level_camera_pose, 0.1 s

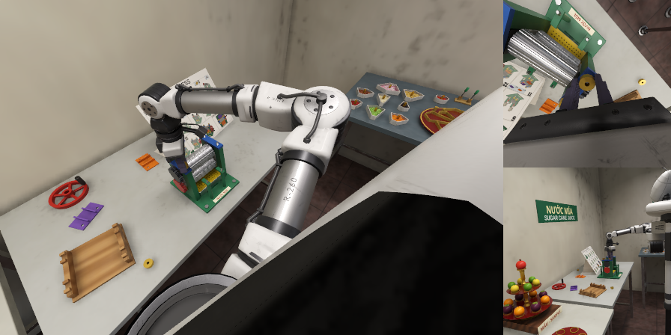R -220 460 415, 0 100 0, 25 0 -97, 29. Base. Head -34 49. Camera 666, 0 75 66, 100 0 0
R445615354500600500525500403029 B500500500 E500500

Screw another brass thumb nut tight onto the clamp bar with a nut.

R445615354500600500525500403041
